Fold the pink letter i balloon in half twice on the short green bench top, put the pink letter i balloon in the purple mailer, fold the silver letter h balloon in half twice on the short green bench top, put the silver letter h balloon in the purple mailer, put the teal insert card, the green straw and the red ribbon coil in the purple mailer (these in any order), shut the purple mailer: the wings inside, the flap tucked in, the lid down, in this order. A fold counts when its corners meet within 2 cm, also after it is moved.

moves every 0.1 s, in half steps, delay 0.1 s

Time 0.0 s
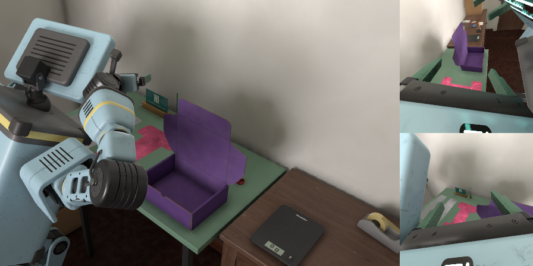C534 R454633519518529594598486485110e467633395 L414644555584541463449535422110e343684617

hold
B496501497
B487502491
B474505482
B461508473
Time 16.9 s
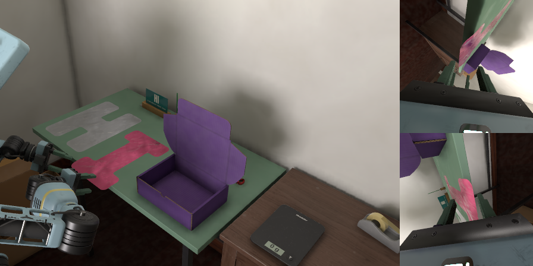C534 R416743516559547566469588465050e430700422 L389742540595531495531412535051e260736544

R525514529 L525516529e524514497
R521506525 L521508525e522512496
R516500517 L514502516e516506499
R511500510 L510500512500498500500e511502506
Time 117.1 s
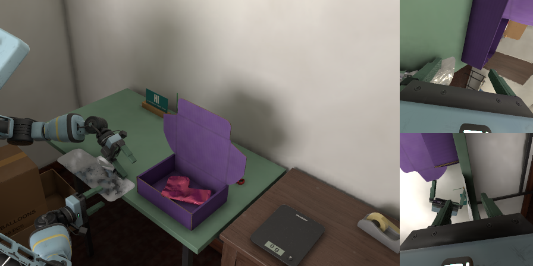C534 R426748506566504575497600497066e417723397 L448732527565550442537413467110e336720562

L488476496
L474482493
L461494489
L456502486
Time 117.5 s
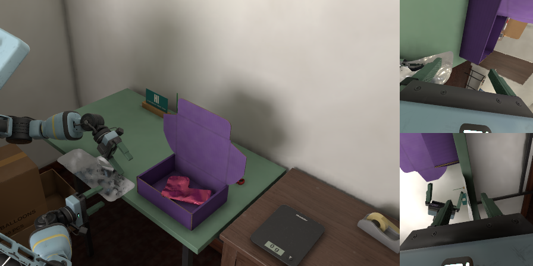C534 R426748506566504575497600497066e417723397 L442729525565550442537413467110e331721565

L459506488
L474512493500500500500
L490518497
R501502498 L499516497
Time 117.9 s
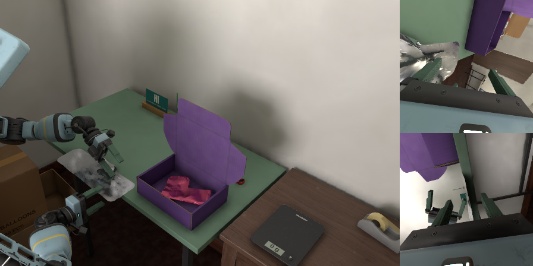C534 R426748506566504575498600497066e417723397 L437732523565550443537413467110e326723566

L500512500
L501506503
L503502504
L506502505
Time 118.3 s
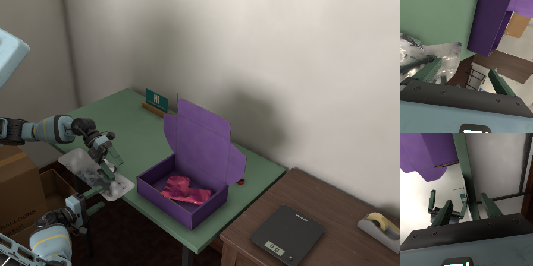C534 R426748505566504575498600497066e417723397 L437733524565550442537413467109e326723565

L509502509
L507502508
L506502505
L503502504
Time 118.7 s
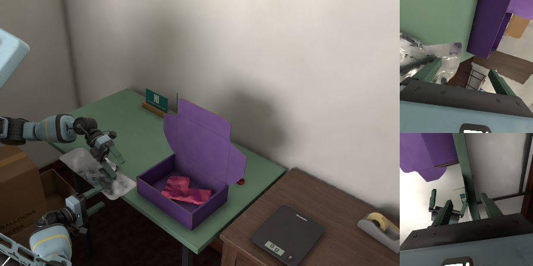C534 R426748505566504575498600497066e417723397 L438733525565550442537413467109e327723565

hold
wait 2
R503498506500500500497
R508498511
R514496516500500500497
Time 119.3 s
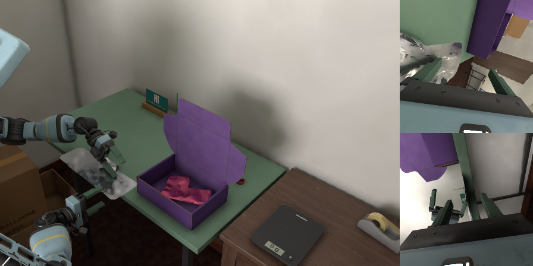C534 R426748506566504575498600497063e417723397 L438733525565550442537413467109e327723565

R518496518
R514496516500500500497
R510498512
R506500505500500500497
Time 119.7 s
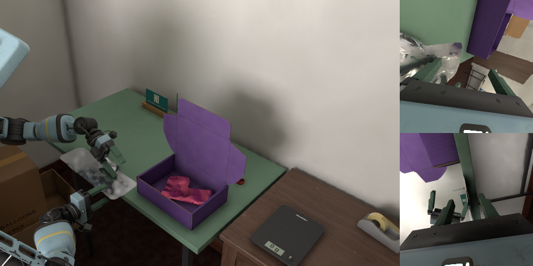C534 R429747510566504575497600497057e418723400 L438733525565550442537413467109e327723565

hold
R500500500500500500497
hold
R500500500500500500497
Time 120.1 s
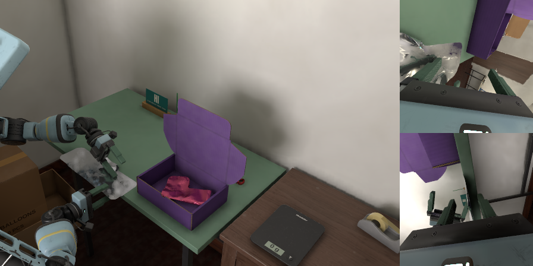C534 R430747510566504575497600497051e418723400 L438733525565550442537413467109e327723565

hold
R500500500500500500497
hold
R500500500500500500497
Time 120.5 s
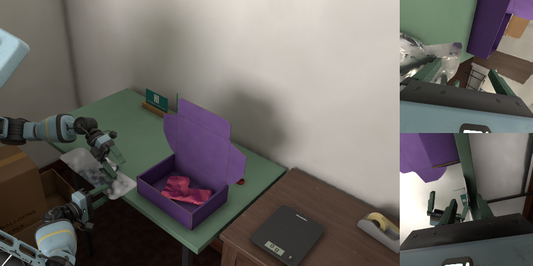C534 R430747510566504575497600497045e418723400 L438733525565550442537413467109e327723565

hold
R500500500500500500497
hold
R500500500500500500497
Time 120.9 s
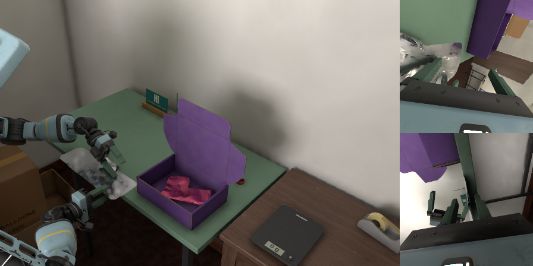C534 R430747510566504575497600497039e418723400 L438733525565550442537413467109e327723565

hold
R500500500500500500497
hold
R500500500500500500497
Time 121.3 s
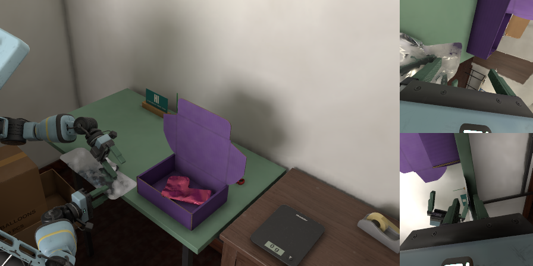C534 R430747510566504575498600497033e418723400 L438733525565550442537413467109e327723565

hold
R500500500500500500497
hold
R502500501500500500497
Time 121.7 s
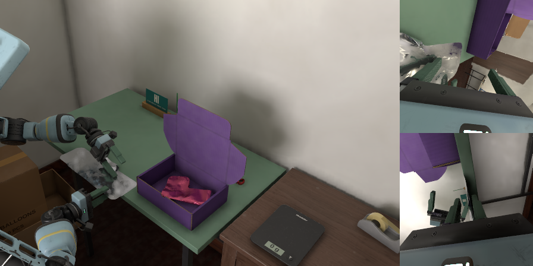C534 R430747510566504575498600498027e418723400 L438733525565550442537413467109e327723565

hold
R500500500500500500497
hold
R500502500500500500497
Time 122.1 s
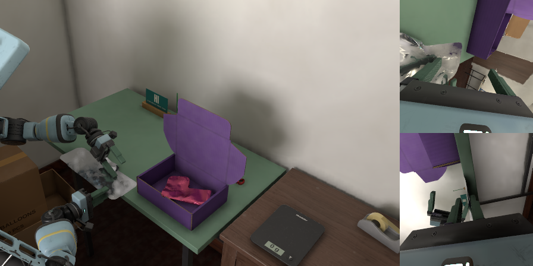C534 R430747510566503575498600498021e418723400 L438733525565550442537413467109e327723565

hold
R500500500500500500497
hold
R500500500500500500497
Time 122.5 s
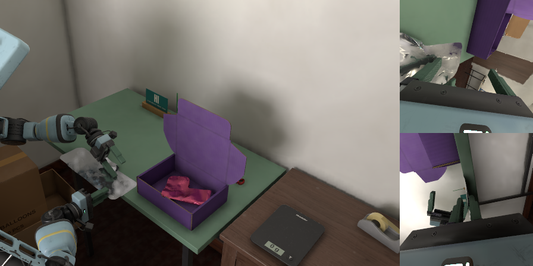C534 R430747510566503575498600498015e418723400 L438733525565550442537413467109e327723565

hold
R500500500500500500497
hold
R500500500500500500497
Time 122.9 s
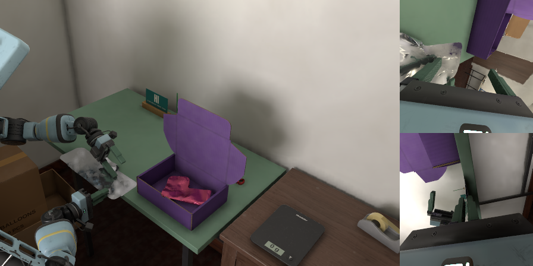C534 R430747510566503575498600498007e418723400 L438733525565550442537413467109e327723565

hold
hold
hold
R502498501497500501500
R502496501496500503500
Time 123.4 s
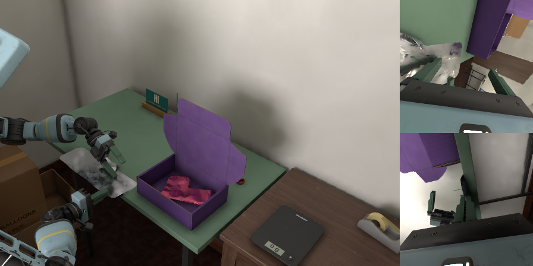C534 R430747510566504575497600497002e418723400 L438733525565550442537413467109e327723565

R501490503495500504500 L500496500498498504500
R501490503495500506500 L504488502495494506500
R500490500495500504500 L517482502488490510500
R500492500496500503500 L531484505484488514500
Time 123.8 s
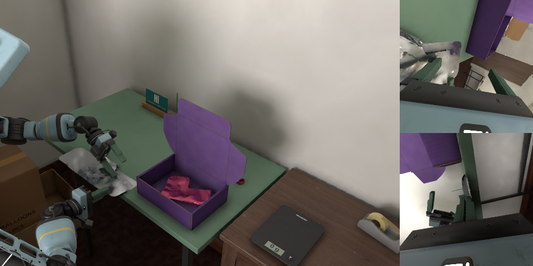C534 R430745510566509575494600493002e419721399 L441730526565550443544414475110e328722565

L545490508479484518500
L554496508476482519500
L553502507480484517500
L542508506484488514500
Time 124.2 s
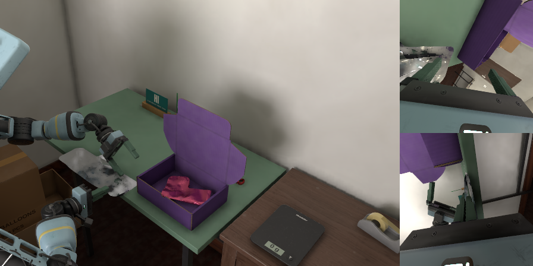C534 R430744510566510574493599493002e420721400 L452730527565550442557418494110e338719561

L524514506491492509500
L508518502
L500516500
L500512500
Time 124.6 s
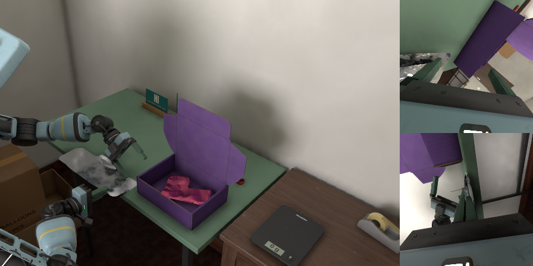C534 R430745510566510574493599493002e420721400 L454733528565550443560420498110e341718559

L500506500
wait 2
L500502500
L501500503
L503496504
L505494507
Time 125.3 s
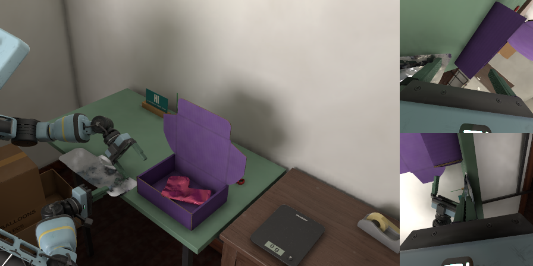C534 R430745510566510574493599493002e420721400 L454732528565550443560420498110e341718559

L506498505
L503504504
L502506501
L502506501
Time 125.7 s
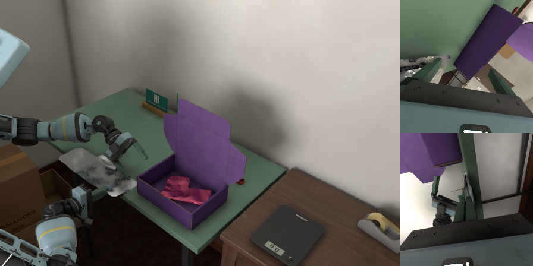C534 R430745510566510574493599493002e420721400 L455733529565550443559420497110e342718559

L500504500
R503502499500498500500 L496504498
R504502500500496500500 L496504495
R506500501500496500500 L494504495
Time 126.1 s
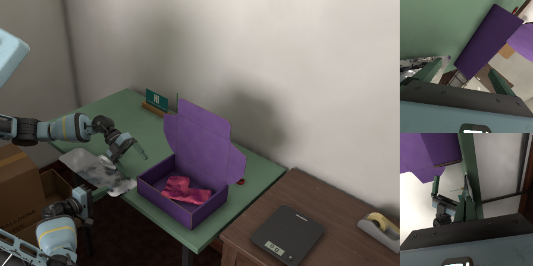C534 R430745510565510576494600493002e420720399 L454733528565550443559420498109e342718559

R506500501500496500500 L495504493
R504502500499496502500 L495504493
R504502500497496501500 L494504495
hold
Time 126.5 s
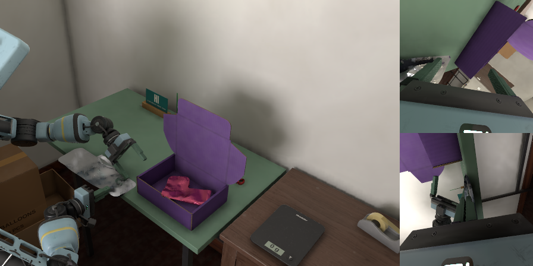C534 R431745511562511577494599491002e421719398 L453733527565550443559420498109e340719559

R502500501500498500500 L499504497
R500500500 L499504497
hold
hold
hold
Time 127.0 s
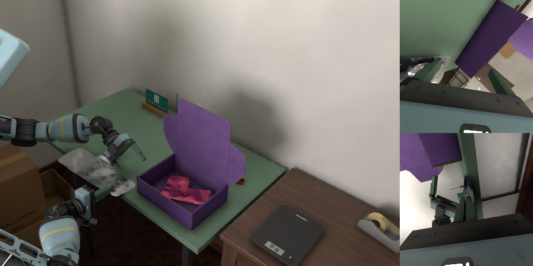C534 R431745511562511578493599492002e421719397 L453733527565550443559420497109e340719559

hold
L497504496504502497500
L497504494507506495500
L493502492512510490500
L490502488516512486500
